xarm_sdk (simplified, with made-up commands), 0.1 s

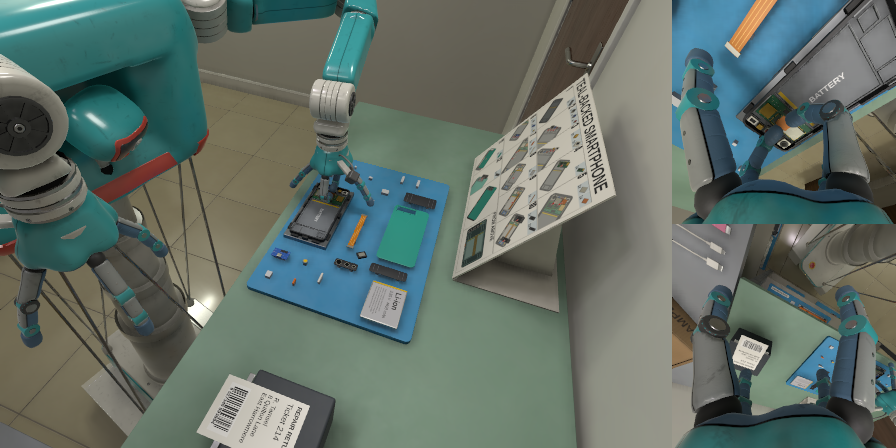R 356 -150 224, 0 0 -100, 0 100 0, 126, tips 0 -73 123, 72 0 123, 0 72 123, -72 0 123. L 332 314 37, 4 1 -100, 29 -96 1, 9, tips 0 11 111, 86 0 116, 0 -11 111, -87 0 116. Camera 692 -221 592, -38 60 -70, 81 59 6
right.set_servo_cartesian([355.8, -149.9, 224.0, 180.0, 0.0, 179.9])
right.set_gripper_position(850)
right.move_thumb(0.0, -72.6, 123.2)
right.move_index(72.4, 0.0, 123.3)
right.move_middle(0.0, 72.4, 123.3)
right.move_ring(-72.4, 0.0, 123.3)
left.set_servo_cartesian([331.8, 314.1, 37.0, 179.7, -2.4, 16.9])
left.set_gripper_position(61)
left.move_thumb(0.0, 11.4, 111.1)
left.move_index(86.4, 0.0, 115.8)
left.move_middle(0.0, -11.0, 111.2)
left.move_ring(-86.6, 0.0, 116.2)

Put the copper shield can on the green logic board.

right.set_servo_cartesian([355.7, -149.8, 223.3, 180.0, -0.1, 179.9])
left.set_servo_cartesian([327.8, 323.0, 31.7, 179.7, -2.4, 14.9])
left.set_gripper_position(0)
left.move_thumb(0.0, 8.9, 109.5)
left.move_index(86.3, 0.0, 115.5)
left.move_middle(0.0, -7.1, 108.8)
left.move_ring(-86.5, 0.0, 116.2)
